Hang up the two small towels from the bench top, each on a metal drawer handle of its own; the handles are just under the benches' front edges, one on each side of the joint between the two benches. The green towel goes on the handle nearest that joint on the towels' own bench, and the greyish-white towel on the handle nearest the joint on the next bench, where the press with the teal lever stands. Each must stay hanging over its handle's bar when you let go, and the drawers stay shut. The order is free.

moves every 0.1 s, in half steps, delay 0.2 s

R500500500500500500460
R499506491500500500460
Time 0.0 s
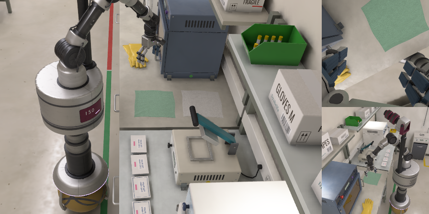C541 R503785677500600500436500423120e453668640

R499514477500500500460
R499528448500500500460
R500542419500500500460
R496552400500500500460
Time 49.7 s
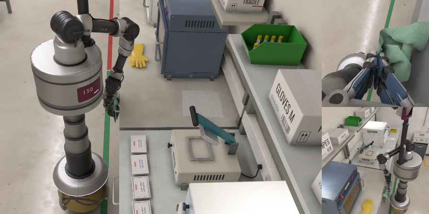C541 R442865664479593531598518511002e473728660

R529418493488508500500
R533420492487510499500
R535424491487512499500
R532428491487514499500
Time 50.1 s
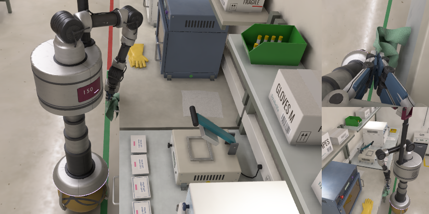C541 R446849663480595526598519506002e477712661

R532430491486516497500
R531432492488516496500
R529434490490516495500
R528436491490516495500
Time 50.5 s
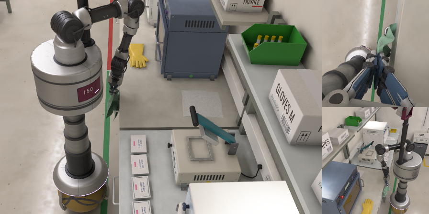C541 R453836661484597520598517495002e478695660

R525440491492516496500
R520444494492516496500
R518448495493514497500
R515452497493514497500
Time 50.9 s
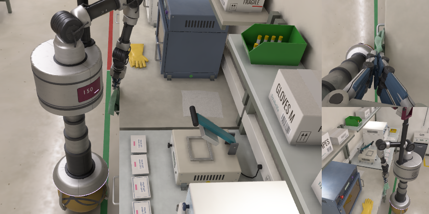C541 R458823660489598516598514484002e476681659

R513460498496512498500
R509468499496510498500
R506482498
hold
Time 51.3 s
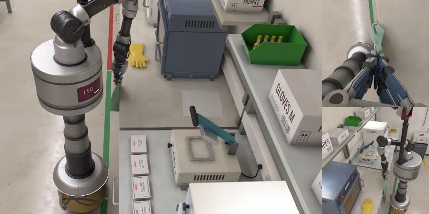C541 R460815659492599513596511475002e474670657

hold
hold
hold
R501510502
R503522501
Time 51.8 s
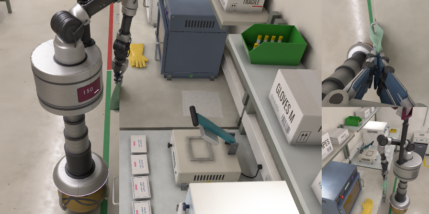C541 R461813659492599512596511474002e473668657

R503536501499500503500
R504542499
R503546501501498502500
R500546500501496502500
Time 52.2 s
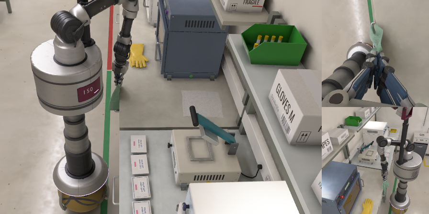C541 R461818659491599512596512474002e474671657

R496544501502496503500
R493542500501494504500
R488540500502492503500
R486540500502490503500
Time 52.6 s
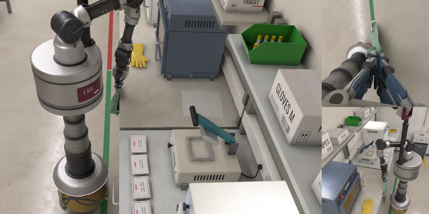C541 R461826659489599513596514476002e477681658

R486540500503490505500
R486540500503490505500
R487538499504488502500
R486538500504488502500
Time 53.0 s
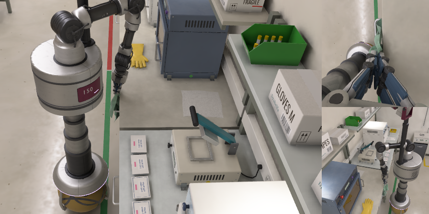C541 R459834659486598513597517482002e478689659

R486538500504488502500
R486538500502488503500
R486540500504486502500
R487538502503488501500
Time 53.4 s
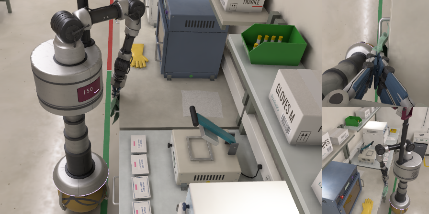C541 R456841659483597514598519490002e479697659

R486534500503488501500
R490528499503490501500
hold
R497508499
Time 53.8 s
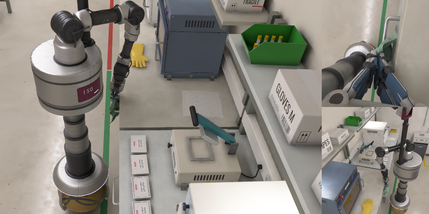C541 R453848659481597514598520499002e478705660

hold
R498500501
hold
hold
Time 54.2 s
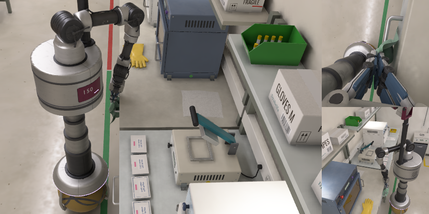C541 R453850659480597515598520500002e478707659

hold
R494506502501498502500
R487512502506496501500
R474524505510494501500
